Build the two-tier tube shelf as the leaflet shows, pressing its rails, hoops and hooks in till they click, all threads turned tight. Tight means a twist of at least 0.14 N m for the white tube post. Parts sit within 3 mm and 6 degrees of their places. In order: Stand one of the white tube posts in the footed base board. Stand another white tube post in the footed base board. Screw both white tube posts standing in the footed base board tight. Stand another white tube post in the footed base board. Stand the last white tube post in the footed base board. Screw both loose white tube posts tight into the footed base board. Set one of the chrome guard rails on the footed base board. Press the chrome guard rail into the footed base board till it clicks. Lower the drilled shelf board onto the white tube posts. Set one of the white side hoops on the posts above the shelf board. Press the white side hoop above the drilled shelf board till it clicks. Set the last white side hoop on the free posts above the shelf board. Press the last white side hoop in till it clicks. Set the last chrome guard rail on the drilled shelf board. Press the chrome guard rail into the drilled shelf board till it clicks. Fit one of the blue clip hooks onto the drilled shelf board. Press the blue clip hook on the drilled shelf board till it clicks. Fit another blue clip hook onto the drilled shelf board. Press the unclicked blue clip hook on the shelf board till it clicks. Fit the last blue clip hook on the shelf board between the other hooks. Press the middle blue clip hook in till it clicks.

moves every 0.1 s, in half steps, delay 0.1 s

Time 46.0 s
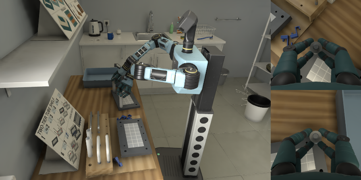C529 R460680615436576491486500599012t519485631i519513631m481511631r481487632e550607662 L479679556457577452426500567007t519511632i519488632m481486631r481514631e513612510

R502498498t500515494i500480490m500481490r500522489 Lt500488494i500518491m500520491r500480491
Rt500514494i500479489m500480489r500521489 Lt500490495i500515493m500515493r500484493
hold
Rt500510496i500483492m500483492r500517492 Lr500486494
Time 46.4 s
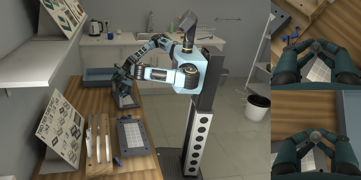C529 R460680615437577491486500599007t519488630i519511630m481510630r481489631e550607662 L478680556457577453426500567004t519510630i519489630m481489630r481511630e513612510

Rt499508497i500486494m500486494r500514494
hold
R502496498500508502500i500485493m500485493r500515493 L504498498498506502500
R503498496500540500500t500511495i500483491m500483491r500517491 L505498495498540502500
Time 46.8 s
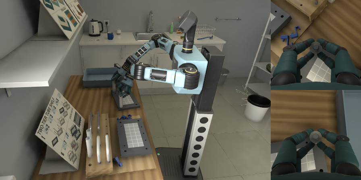C529 R460680615437577492487500599007t519488630i519512630m481510630r481489631e550607662 L479680556457577453426500567004t519510630i519489630m481489630r481511630e513612510

R501500492500580502500t500512494i500481490m500481490r500519490 L507500493498580502500i500515493m500515493r500485493
R500500488500612502500t500513494i500480490r500520490 L507500489500612500500t499490495i500517491m500517492r500482491
R498500486501626504500m500480490e384512416 L506502487500626500500t499488494i500519490m500519491r500480490
R496500486501630504500 L506502485498628500500t499487494i500520490r500479490
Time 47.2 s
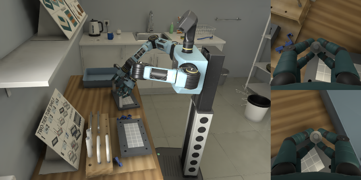C529 R460680614441577524536499593007t519489630i519511630m481510630r481490630e538608655 L478680555439577481469499595004t520510630i519490630m481490629r481512630e509605496

R495500489501632504500 L506500487498624502500
R493500491502632504500 L507500489498590502500m500516493
R493498493502626504500t500510495m500479489r500515493 L507500495498552502500
R499500494504592503500m500477488r500516492 Li501517491m501512495r501476487
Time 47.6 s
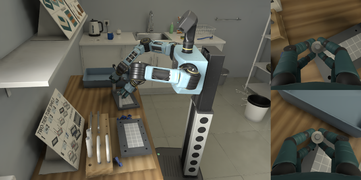C529 R459680614467578553584499554005t519491629i519513632m481513631r481493628e525610642 L478680554438577514521499598003t522511631i519491630m481493628r481513631e508599482

R501500496505554505500i500478488r500514495
R506500497i500477487m500476487r500512496 Li501517491m501511496r501476487
hold
hold
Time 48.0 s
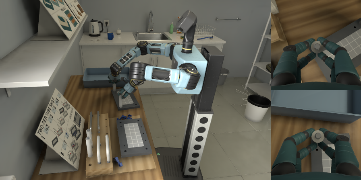C529 R459680614484578561597500526007t519491629i519514632m481513631r481496626e519614632 L478680555439578516525500597003t522510631i519491630m481493628r481512631e508598480

Rt499510496m500476488r500510497 Lt496486493i501518491m501511497r501476488
Rt500505498i500487494m500488495r500505498 Lt498493497i501510496m501505499r501488495
Rt500501500i500501500m500501500r500500499 Lt500501500i500501500m500500499r500501500
Rt500498500i500502500m500502500r500498500 Lt500502500i500498500m500498500r500502500
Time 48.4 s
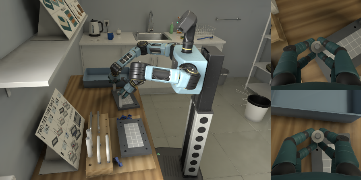C529 R459680614484577561597500525008t519490629i519515632m481513631r481496626e519614632 L478680555439578516525500597004t522511631i519490630m481493628r481512631e508598480

Rt500496500i500504500m500505500r500496501 Lt500504499i500496499m500496500r500505500
Ri500503499m500505500r500495501 Lt499507499i500494499m500491501r500507500
Rt500498499 Lt498507499i500493500m500491502r500507500
Rr500499500 Lt497505500i500493500m500493502r500503500
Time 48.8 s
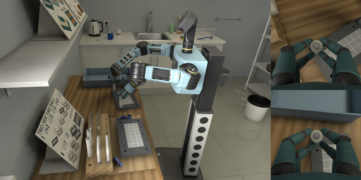C529 R459680613484576563597500524017t519486630i519519632m481517631r481492627e519614631 L479680555438577517526500597017t521517631i519484630m481487628r481518631e508599480

Ri500501500 Lt498501500i500497501m500496502
R500486498t499497501i500503500m500502500r500495502 L500486498t499500501m500497502
R502462500t499495501i500502499r500492503 L500460498m500497501
R505430493490504499500t500498501i500500499m500501500r500493503 L498430496502488498500t500499500i500503500m500502500r500497500
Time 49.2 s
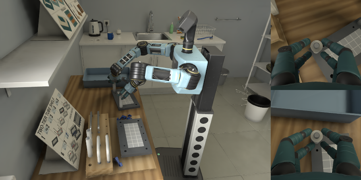C529 R459678613484576563597500524023t519482630i519521632m481520631r481487628e519613631 L479678555438577516526500597024t519520631i519480631m481481631r481520631e508598479

R512404484473510497500t500499501m500499500r500495502 L493406493505468491500i500501500m500499500r500499500
R522404469445520493500t500500501i500498500m500499500r500497502 L488408485508436481500e508462513
R534424451414532491500r500497501 L479428480510404470500m500499500e505478536
R538452447402538488500r500498501 L475452475512380464500e499504553
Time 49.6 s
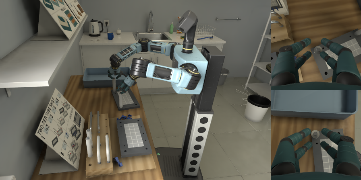C529 R462665609491590543599503515022t519481631i519520631m481519631r481482631e522608638 L477664552442581502498495600021t519519631i519481631m481481631r481518631e510591480

R534470449408536490500 L470468474513368460500e497520553
R526480464433526493500 L470474470517362461500
R515488476459516495500 L470476468524362467500
L471476463531362476500
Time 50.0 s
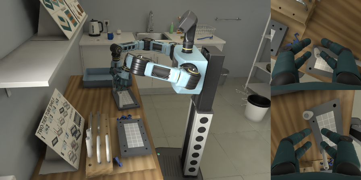C529 R466661602499600505600501499022t519481631i519519631m481519631r481481631e527609644 L473660548467592478436495577021t519519631i519481631m481481631r481518631e509594486

L471478461538364483500
L471476459541364491500
L471478461542366495500
L475478465538376497500
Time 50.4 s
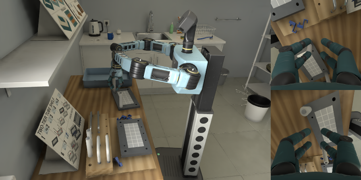C529 R467661601500600500600500497022t519481631i519519631m481519631r481481631e529610646 L468656542495599485400495499021t519519631i519481631m481481631r481518631e508598483

L480482470532396498500
L487488477522426499500
L494492487514458500500
hold
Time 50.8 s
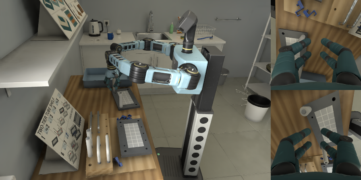C529 R467661601500600500600500497022t519481631i519519631m481519631r481481631e529610646 L465654538500600499413500451021t519519631i519481631m481481631r481518631e508598475

L502498498502496500500
hold
L502500500
hold
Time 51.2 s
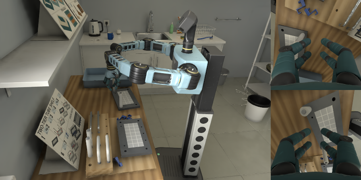C529 R467661601500600500600500497022t519481631i519519631m481519631r481481631e529610646 L465654538500600500414500449021t519519631i519481631m481481631r481518631e509598475

hold
B501505501
B504514504
B507526506
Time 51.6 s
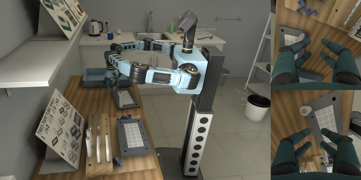C529 R466661599500600499600500497022t519481631i519519631m481519631r481481631e527610643 L464654537500600500414500449021t519519631i519481631m481481631r481518631e508599472

B510536509
B512545511
R501498494 B514553513
B516560515
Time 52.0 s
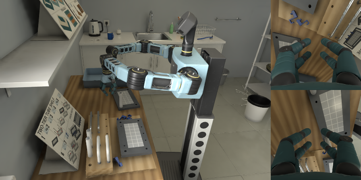C529 R459661577500600500600500500022t519481631i519519631m481519631r481481631e519610624 L459654514500600500415500447021t519519631i519481631m481481631r481518631e505599452

B517564516
B518567517
B518569517
B518570517
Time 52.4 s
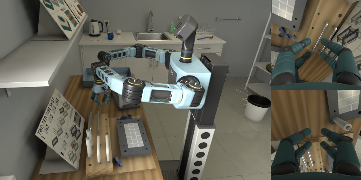C529 R449661544500600500600500505022t519481631i519519631m481519631r481481631e508610594 L452654481500600500418500443021t519519631i519481631m481481631r481518631e501599421

B518568517
B517564516
B515558515
B513551513
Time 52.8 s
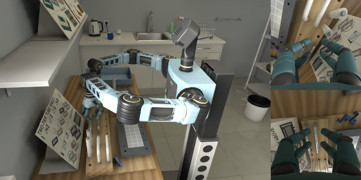C529 R442661510500600500600500509022t519481631i519519631m481519631r481481631e498610563 L448654448500600500421500439021t519519631i519481631m481481631r481518631e499598391

B512543511
B510534508
B507524505
B503513503
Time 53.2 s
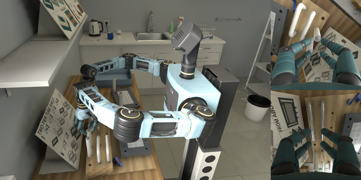C529 R438661491500600500599500512022t519481631i519519631m481519631r481481631e493610546 L446654429500600501422500437021t519519631i519481631m481481631r481518631e499598374

hold
hold
hold
hold
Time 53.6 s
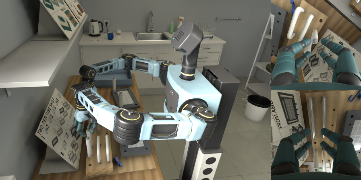C529 R438661491500600500599500512022t519481631i519519631m481519631r481481631e493610545 L446654429500600500422500437021t519519631i519481631m481481631r481518631e499598373

hold
hold
hold
hold
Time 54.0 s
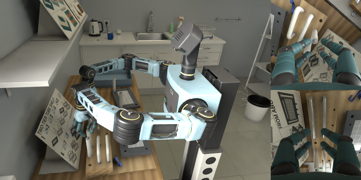C529 R438661490500600500599500512022t519481631i519519631m481519631r481481631e493610545 L446654428500600500422500437021t519519631i519481631m481481631r481518631e499599373

hold
hold
hold
L504520500
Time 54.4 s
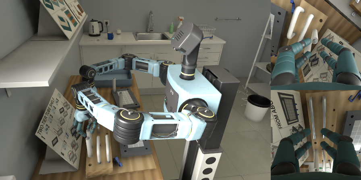C529 R438661491500600500599500512022t519481631i519519631m481519631r481481631e493610545 L446654429500600500422500437021t519519631i519481631m481481631r481518631e499599373

L506542502
L506562504
L506568504t500496500i500505500m500504500r500496500
L504566502
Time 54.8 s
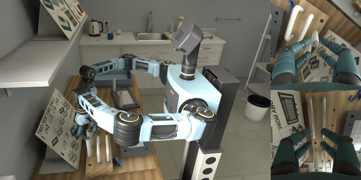C529 R438661491500600500599500512022t519481631i519519631m481519631r481481631e493610545 L446662429500600500422500437020t519518631i519482631m481481631r481518631e498602373

L504558500t500496500m500504500r500496500
L504540498t500496500i500505500m500504500r500496500
Lt500496500i500505500m500504500r500496500
Lt500496500m500504500r500496500
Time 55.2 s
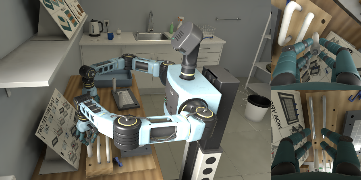C529 R438661491500600500599500512022t519481631i519519631m481519631r481481631e493610545 L446670429500600500422500437008t519513631i519488631m481486631r481513631e498606373

Lt500496500i500505500m500504500r500496500
Lt500496500i500505500m500504500r500496500
Lt500496500i500505500m500504500r500496500
Lt500496500i500504500m500504500r500496500
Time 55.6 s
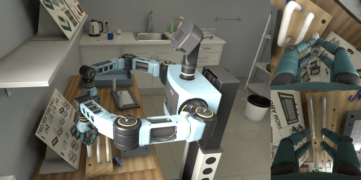C529 R438661491500600500599500512022t519481631i519519631m481519631r481481631e493610545 L446670429500600500422500437000t519508631i519493631m481490631r481509631e498606373

Lt500496500m500505500r500496500
L502498500t500497499i500505498m500504499r500496499
Lt500496498i500507497m500505498r500495498
Lt499491496i500515493m500513494r500487494
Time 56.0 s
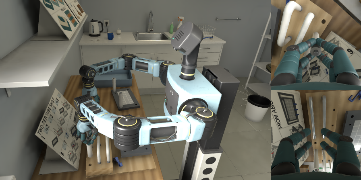C529 R438661491500600500599500512022t519481631i519519631m481519631r481481631e493610545 L446670430500600500422500437000t519506631i519494632m481493631r481507631e498606373

R504496490500484500500 L502486498t499483491i500526485m500524486r500476486
R505494472500458500500 L502462498t500478486i500533476m500531478r500469478
R507488450500424500500 L504430486t500478486i500533476m500531478r500469478
R510486432500394500500 L507402464i500534475m500531477r500469477
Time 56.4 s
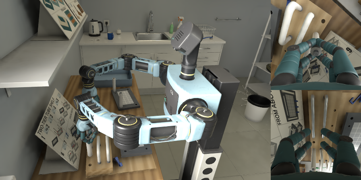C529 R438660489500600500597500524022t519481631i519519631m481519631r481481631e492610544 L446667430500600500422500437000t519505630i519495631m481495630r481505630e498605373

R512482420500374500500 L510384434t500477485i500536473m500533475r500467475
R512482414500364500500 L510380406t500475483i500539468m500536471r500464470
R512482412500360500500 L513380388t500473481i500541464m500538467r500461467
R512482412500360500500 L513382380
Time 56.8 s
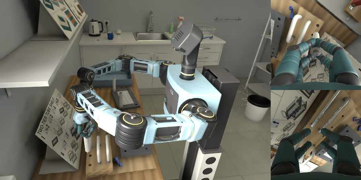C529 R440658474500600500551499586022t519481631i519519631m481519631r481481631e487609534 L447647417499600500422500437000t519504630i519495631m481495630r481505630e503596363

R512482412498360502500 L515386382r500462467
R512482414498360502500 L513392388
R512482416498360500500 L513408404
R512482416500360500500 L510428424
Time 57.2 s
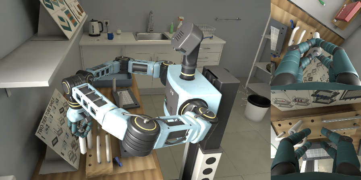C529 R441655462500600500484500599022t519481631i519519631m481519631r481481631e484608527 L449631400499600501422500437000t519504630i519495631m481495630r481504630e508591355

R512488418500362500500 L507452450
R512500420500368500500 L505474474
R510516436498392500500
R507534458498428500500
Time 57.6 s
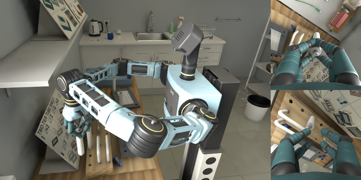C529 R443654447500600501416500554022t519481631i519519631m481519631r481481631e482607512 L450623392500600501422500437000t519504630i519495631m481495630r481504630e512588351

R505538480498462502500
R504528494
hold
hold
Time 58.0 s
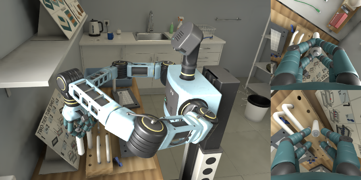C529 R443659444500600500408500539022t519481631i519519631m481519631r481481631e482609511 L450623392500600500422500437000t519504630i519495631m481495630r481504630e512588351

hold
hold
hold
hold
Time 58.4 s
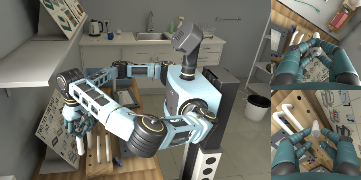C529 R443659444500600500408500539022t519481631i519519631m481519631r481481631e482609511 L450623392500600500422500437000t519504630i519495631m481495630r481504630e512588351

R502498506 L504500504
hold
hold
R502500502 L502498504
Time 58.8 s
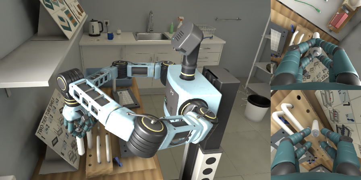C529 R443659445500600500408500539022t519481631i519519631m481519631r481481631e482609511 L450623392500600500422500437000t519504630i519495631m481495630r481504630e512588351

L502498502
hold
hold
R502520500
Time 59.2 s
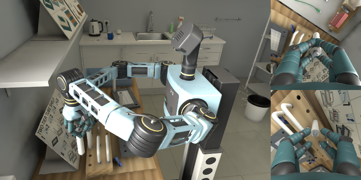C529 R443660445500600500408500539022t519481631i519519631m481519631r481481631e482609511 L450623392500600500422500437000t519504630i519495631m481495630r481504630e512588351

R502542500500500498500t500504500i500494500m500495500r500505500
R502558500
R502558500t500504500i500494500m500495500r500505500
R504540500t500504500i500494500m500495500r500505500
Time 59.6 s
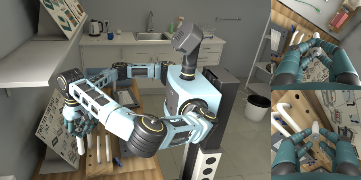C529 R443666444501600500408500539014t519485631i519514631m481515631r481485631e482612511 L450623392500600500422500437000t519504630i519495631m481495630r481504630e512588351

R504522502t500504500i500494500m500495500r500505500
Rt500504500i500494500m500495500r500505500
Rt500504500i500494500m500495500r500505500
R502498502t500504500m500495500r500505500
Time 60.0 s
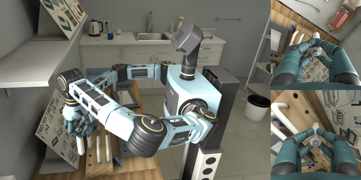C529 R443670444500600500408500539001t519490631i519507631m481509631r481491631e482614511 L450623392500600500422500437000t519504630i519495631m481495630r481504630e512588351

Rt500504500m500495500r500505500
Rt500505500
Rt500505498i500490496m500491496r500509496
Rt500514493i500477488m500478488r500522488
